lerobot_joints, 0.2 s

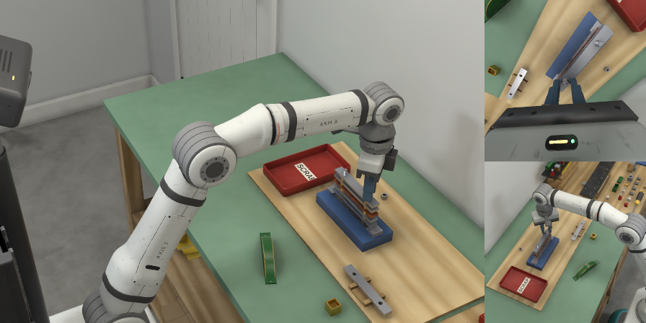R joints 3 25 70 0 85 45, 635 -28 131, -1 0 -100, 74 67 0, 21. Torso joints 294. Base. Camera -149 -980 1154, 36 70 -62, 89 -46 -1
{"j1.pos": 2.8, "j2.pos": 25.2, "j3.pos": 70.1, "j4.pos": 0.1, "j5.pos": 85.1, "j6.pos": 44.8, "grip.pos": 19, "t1.pos": 294.0, "forward.pos": 0.0, "left.pos": 0.0, "turn_left.pos": 0.0}

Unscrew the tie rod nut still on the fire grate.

{"j1.pos": 3.0, "j2.pos": 25.1, "j3.pos": 70.0, "j4.pos": 0.2, "j5.pos": 85.1, "j6.pos": 74.6, "grip.pos": 19, "t1.pos": 294.0, "forward.pos": 0.0, "left.pos": 0.0, "turn_left.pos": 0.0}
